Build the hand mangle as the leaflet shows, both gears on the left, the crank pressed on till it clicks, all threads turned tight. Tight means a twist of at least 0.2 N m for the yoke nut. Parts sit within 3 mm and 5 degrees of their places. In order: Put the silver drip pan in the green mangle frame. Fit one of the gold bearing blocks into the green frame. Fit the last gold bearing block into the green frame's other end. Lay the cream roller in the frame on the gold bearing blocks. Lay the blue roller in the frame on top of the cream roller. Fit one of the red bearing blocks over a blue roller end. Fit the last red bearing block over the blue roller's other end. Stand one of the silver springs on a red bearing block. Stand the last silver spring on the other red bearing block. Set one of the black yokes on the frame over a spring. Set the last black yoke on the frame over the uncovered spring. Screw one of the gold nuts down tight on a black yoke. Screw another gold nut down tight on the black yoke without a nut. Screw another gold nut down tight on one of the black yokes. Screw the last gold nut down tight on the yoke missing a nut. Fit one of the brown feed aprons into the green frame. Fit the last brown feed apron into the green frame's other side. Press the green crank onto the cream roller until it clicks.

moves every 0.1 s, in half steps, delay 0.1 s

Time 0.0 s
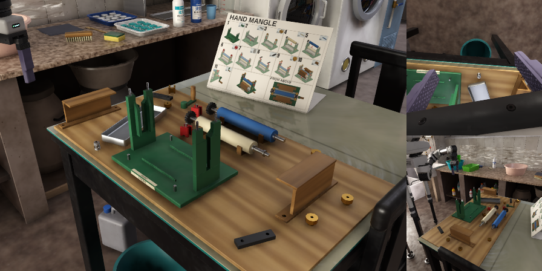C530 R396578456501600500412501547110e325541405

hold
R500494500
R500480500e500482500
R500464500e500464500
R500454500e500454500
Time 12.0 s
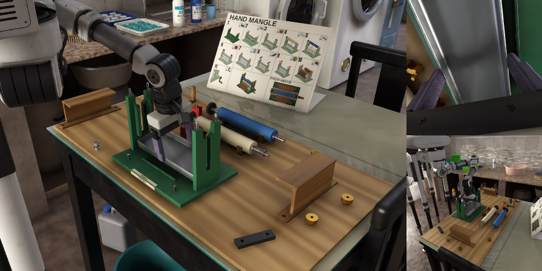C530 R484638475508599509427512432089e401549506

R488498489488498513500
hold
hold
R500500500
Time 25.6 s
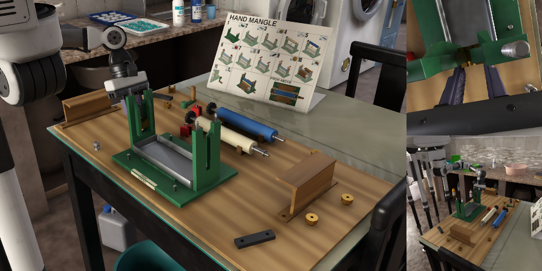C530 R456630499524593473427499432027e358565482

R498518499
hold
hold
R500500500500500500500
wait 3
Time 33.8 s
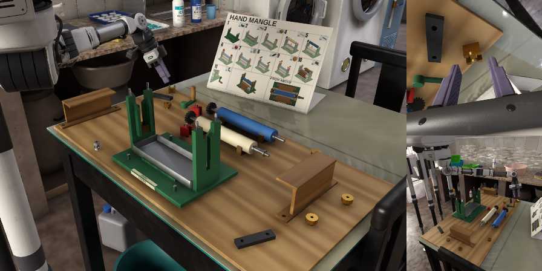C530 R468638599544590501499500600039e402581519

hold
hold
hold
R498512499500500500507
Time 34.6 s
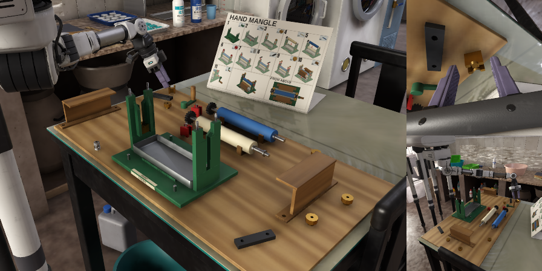C530 R468644599544590501498500600046e403584518

R499526502
R500512500
hold
hold
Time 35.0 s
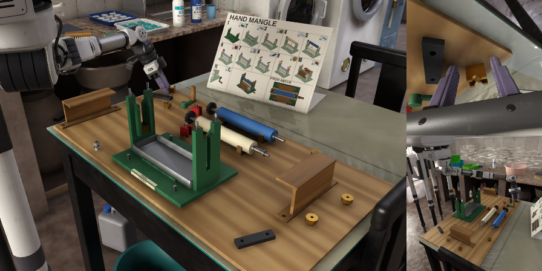C530 R468649599544590501498500600046e404586517

R500500500500500500460
R500500500500500500460
R500500500500500500460
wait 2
R500500500500500500469
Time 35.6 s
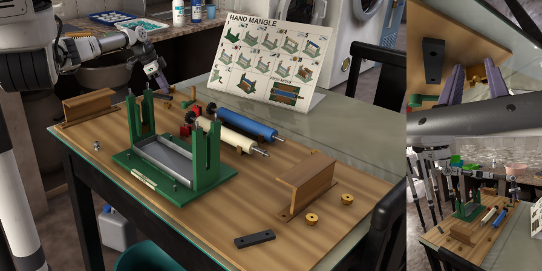C530 R468649599544590501498500600028e404586517

hold
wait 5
R502482497502502501500
R505466486503506502500
R512452457511522506500
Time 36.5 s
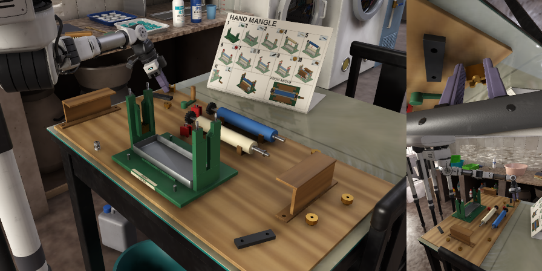C530 R468647599544590501499499600027e403586517

R517450423518538509500
R521448401526550512500
R521452391529558514500
R520456388530566517500
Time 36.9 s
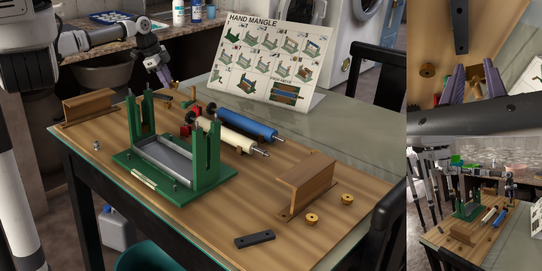C530 R472636583538592505527484595027e390583515

R520460388529570519500
R519462387527576520500
R517462386528580523500
R517466386528582526500
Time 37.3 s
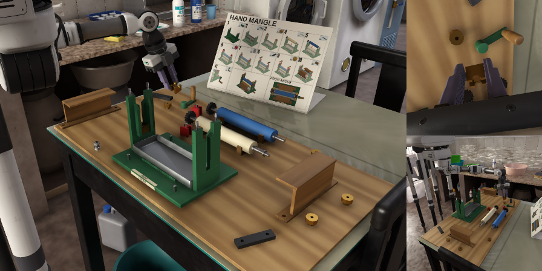C530 R476627560528596509573473563027e380577512

R518466384526586529500
R517468386523588529500e516448512
R517468389520588530500e531452515
R516470390517588530500
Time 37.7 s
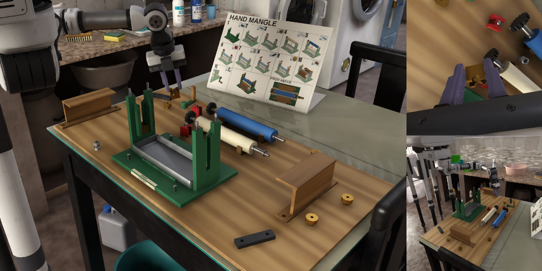C530 R479620536515598514599484503027e380566514

R518470391515590533500
R518470391512590534500
R521468391509588534500
R521468391506588536500
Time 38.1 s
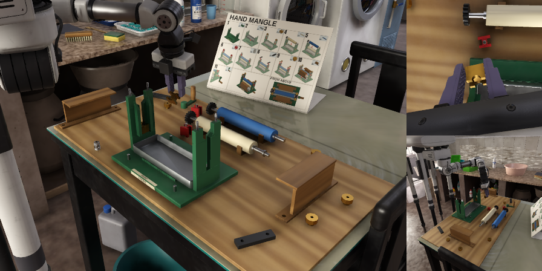C530 R483614513503598519581509442027e391554517

R521468391504588538500
R523468391502586538500
R528466391499584539500
R531464391494580538500
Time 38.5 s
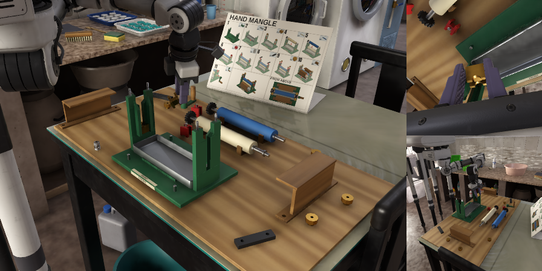C530 R488607490490596524525526407027e412543520

R532464392493576537500e633444468
R537464393491572536500
R541464394491566536500
R549466397491560533500
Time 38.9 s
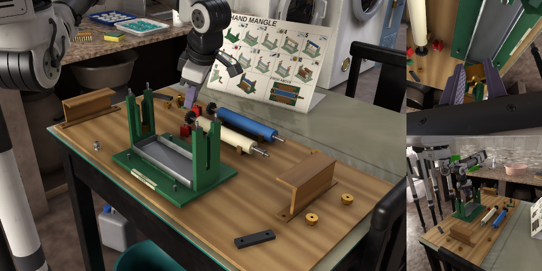C530 R495599466479593528465520408027e440533514

R553472405490556530500
R547492423489544524500e596504444
R536514447493532517500e566492451
R521528475496518509500e534490471
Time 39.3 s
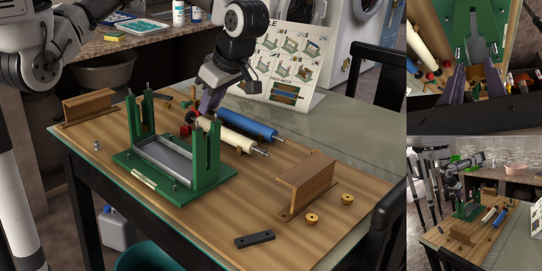C530 R505595448470590531432503427027e466533502

R509530492498508503500e514502491
R503520500e504510501
R500508500
hold
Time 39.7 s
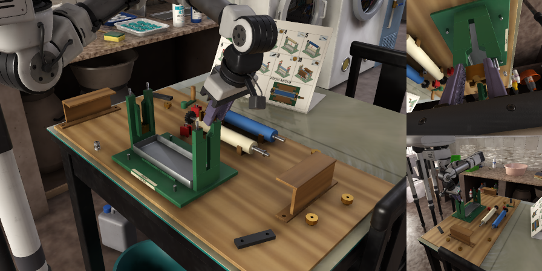C530 R507600446470590532427500431027e471533498

hold
R498508499
R498516496
R499526494499500502500
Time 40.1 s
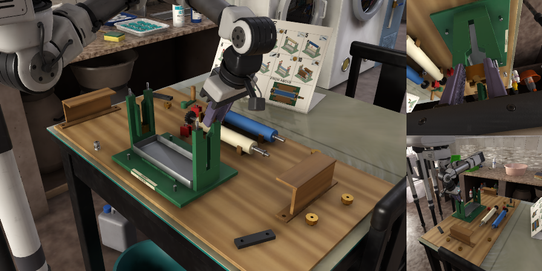C530 R507602446470590532428500431027e471533498

R500532497
R498530499
R498520499
hold
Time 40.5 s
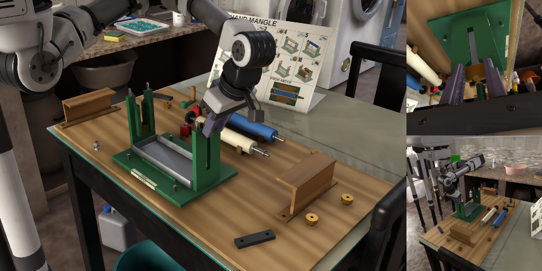C530 R507608445469590531428499431027e473537498

hold
hold
R502502501
R502506501
R501508498499500502500
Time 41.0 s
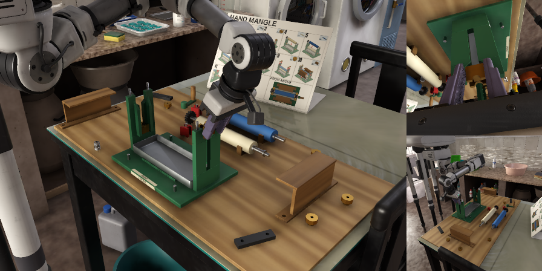C530 R507608445469590531428499431027e473537498

R501508498
R500510500
R500510500
R500508500
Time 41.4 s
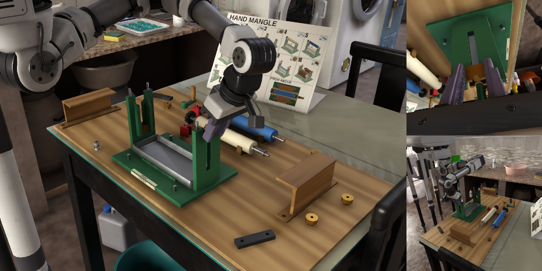C530 R507611445469590531428499431027e473538498

R500508500
R500510500
R500510500
R500506500
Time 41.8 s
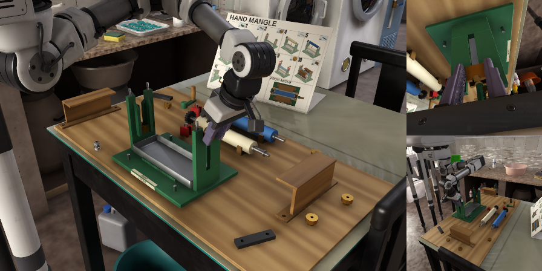C530 R507613445469590531428498431027e474540498

R500502500
hold
hold
R500512500
R500524500
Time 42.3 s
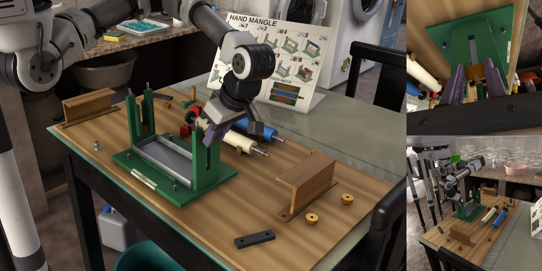C530 R507613445469590531428499431027e474540498

R500538500
R500546500
R500552500
R497550500500500497500
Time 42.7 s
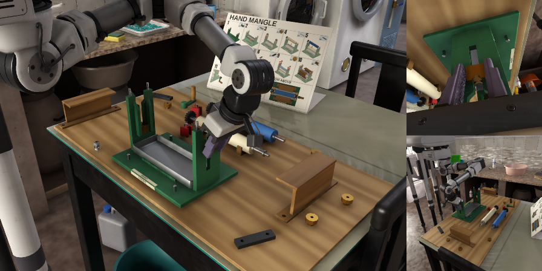C530 R507622445469590531428498431027e476544498

R498548499
R500540500
R500530500
R500518500
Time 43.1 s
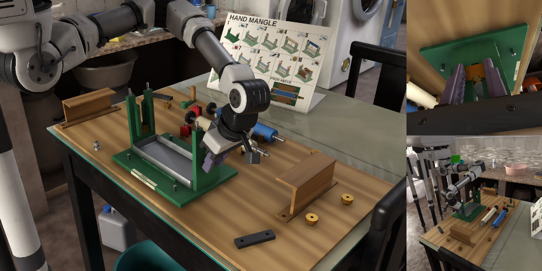C530 R507632445470590531428499431027e477549498

hold
hold
R500504500500500500513
hold
hold
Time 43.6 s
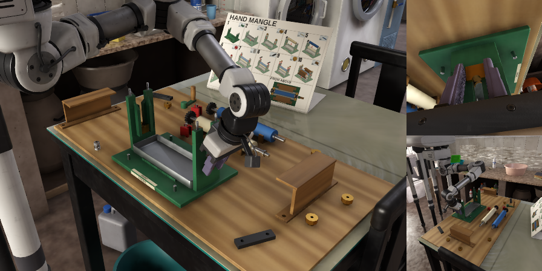C530 R507633445469590531428499431027e478550498

hold
hold
hold
hold
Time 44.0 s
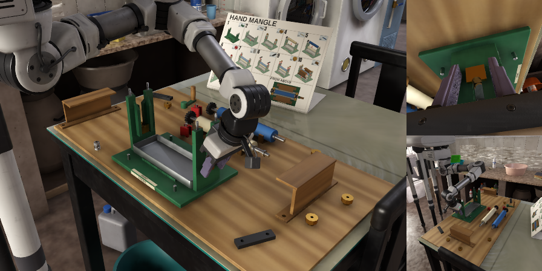C530 R507633445469590531428499431040e478551498

hold
hold
R505484496
R512468491
R518452486
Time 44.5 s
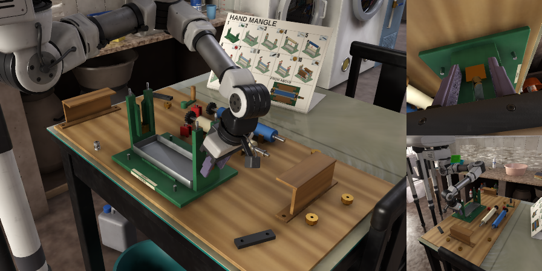C530 R507632445470590531428499431040e478550498

R527446490500500500522
R546450519
R565464550497500498500
R574482575488500489500
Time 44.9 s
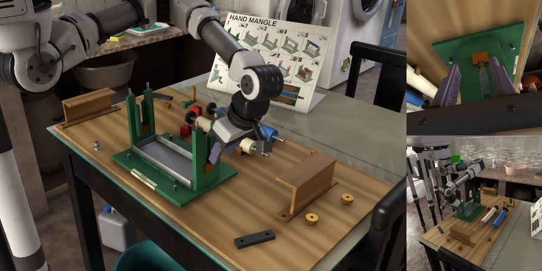C530 R514622444470590531427499431049e479545496

R573494586481500479500
R562508595473500473500
R550520597468500469500
R538532600469500467500
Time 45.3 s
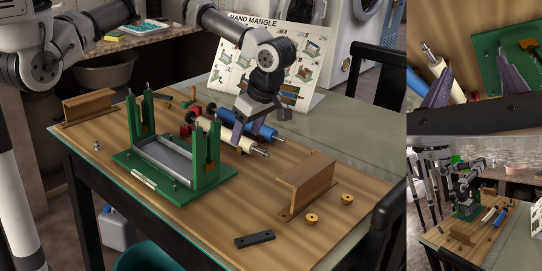C530 R528620462481596519428499431062e468546504

R525540601474500471500e412558552
R511542593485500484500
R502540581495500494500
R497532558
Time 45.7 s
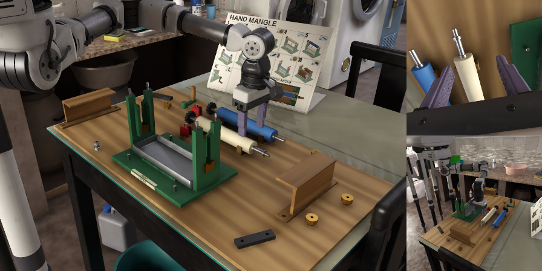C530 R534627483499600500428500431062e451556515

R496522536
R497510518
hold
R500500500
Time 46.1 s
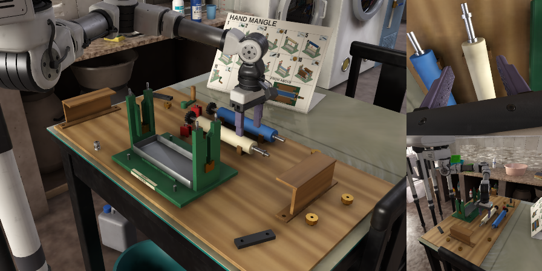C530 R533632492500600500428500431062e447559517

hold
R499500502
R488502509
R477504521
R461506536
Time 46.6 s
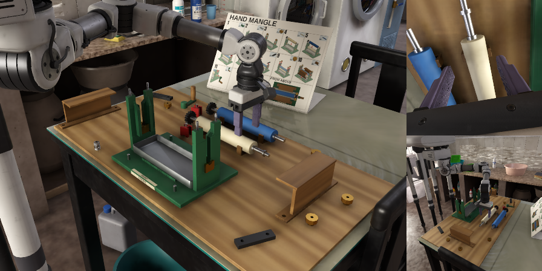C530 R532633493500600500428500431062e447559517

R451510546
R448516551
R451524546
R466542532
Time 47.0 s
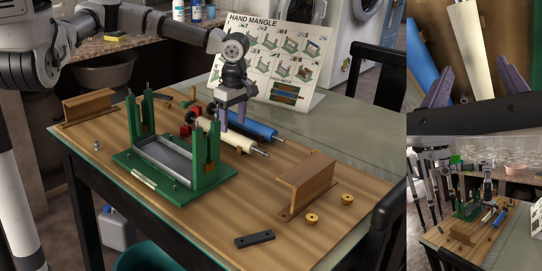C530 R522635503500600500428500431062e436559520

R483554517
R494546505
R497530500
R500514500
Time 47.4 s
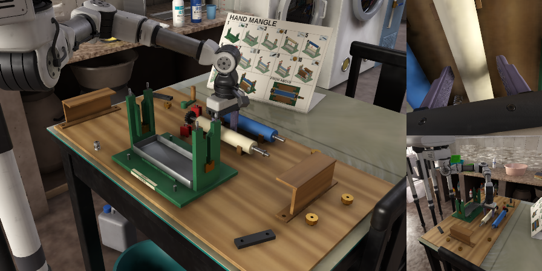C530 R518645506500600500428500431062e431563521

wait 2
R500500500500500500460
R500500500500500500460
R500500500500500500460
hold
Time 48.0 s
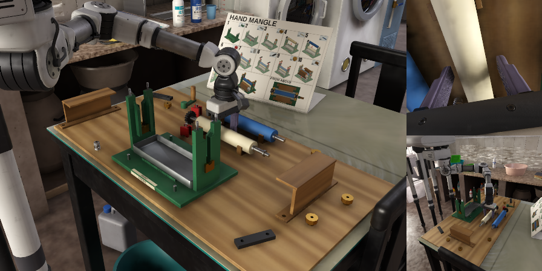C530 R518646506500600500428500431062e432564521

R500500500500500500460
R500500500500500500460
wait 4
R498480499
R495458496
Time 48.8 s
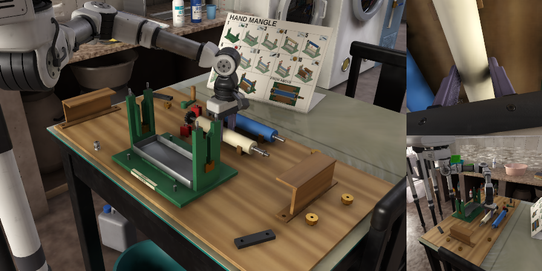C530 R518646506500600501428500431040e432564521

R487424488
R474398478500500500500e469450502
R459390468
R451394459
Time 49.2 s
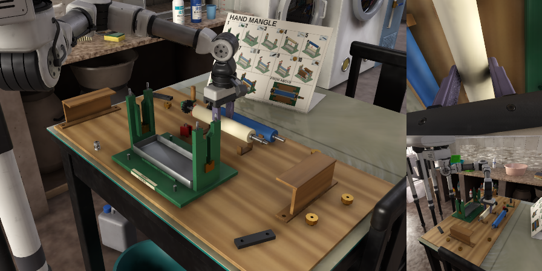C530 R515632504500600500428500431040e428557521

R446398452
R444404448499500502500
R440410443
R436416438
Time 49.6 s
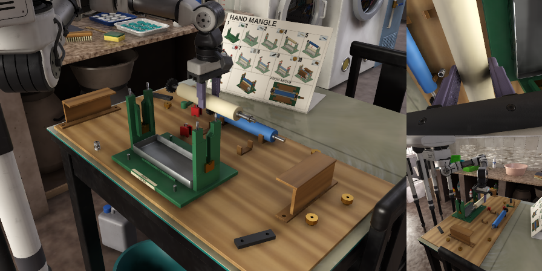C530 R504611494500600500428500431040e418545520

R429428431
R426442425
R429468431
R441492442499500502500
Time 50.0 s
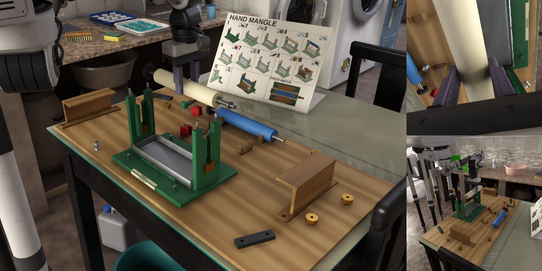C530 R490596480500600500428501431040e408536517

R463514466
R487524488
R498518499
R501504498
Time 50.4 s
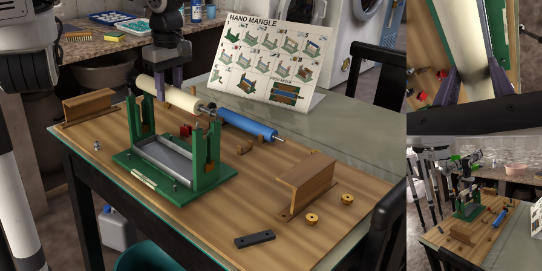C530 R482598472500600500428500431040e403536516

hold
hold
R500508500
R501524498
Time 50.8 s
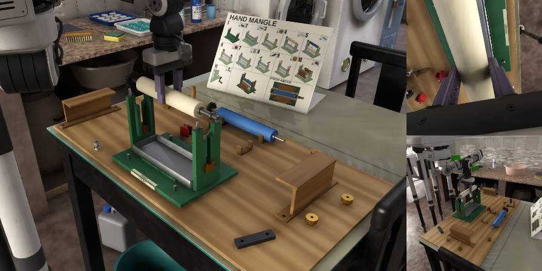C530 R482599472500600500428500431040e404536517

R501540498
R501548498e512528511
R498544499e511528508
R498536499e505520506
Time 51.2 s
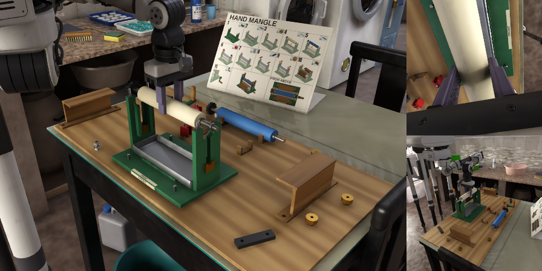C530 R482608472500600500428500431040e405540518

R498526499e506512502
R498520499e503508502
R500518500e503508502
R498520499e503510502
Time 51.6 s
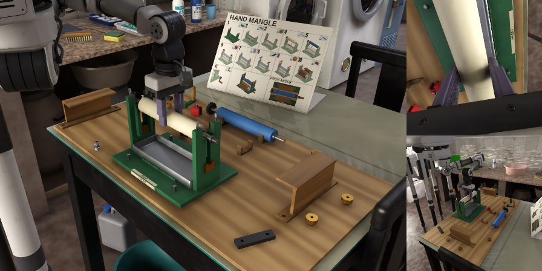C530 R482615472500600500428500431040e406544519

R497534498e505518504
R497546498e509524504
R497552498499502502500e508526506
R497550498e509524504
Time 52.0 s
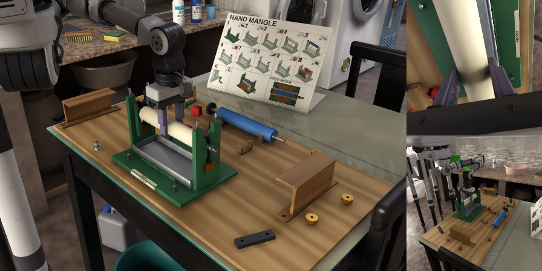C530 R482622472500600501428501431040e408547520

R497536498
R497520498
R497508498
hold
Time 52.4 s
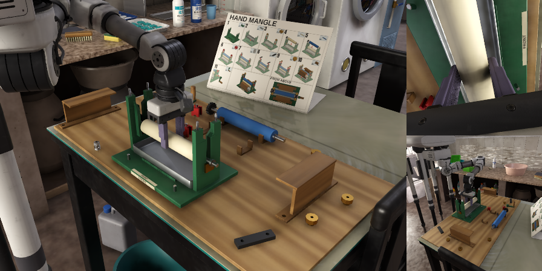C530 R482631472500600500428500431040e409552521

hold
R495500496
R494502495
R494504495
hold
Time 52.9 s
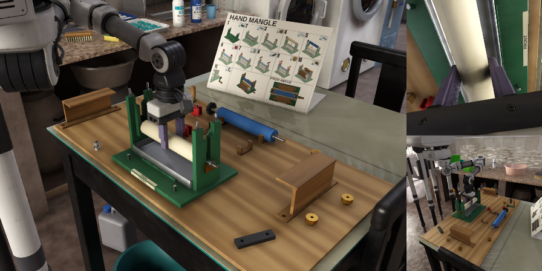C530 R482631472500600501428501431040e409552521

R498496499499500502500
hold
hold
hold
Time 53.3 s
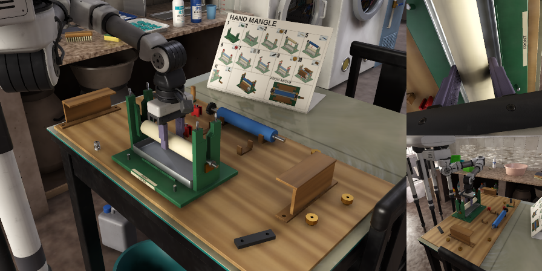C530 R482631472500600500428500431040e409552521

hold
hold
R497498498499500502517
hold
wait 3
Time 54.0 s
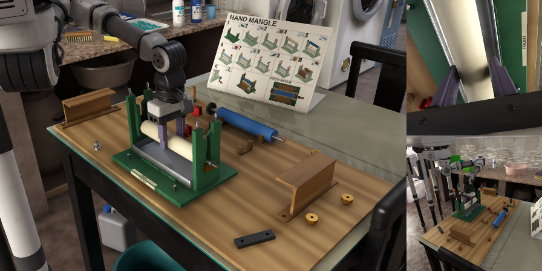C530 R482631472499600500428499431051e409552521

hold
hold
hold
R500484500
R502466501
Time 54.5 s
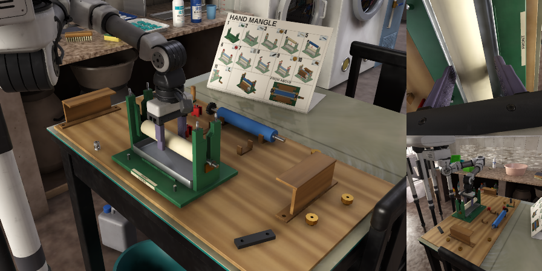C530 R482631472499600500428499431057e409552521

R509450504
R522444511500500500506
R553452526
R584470544
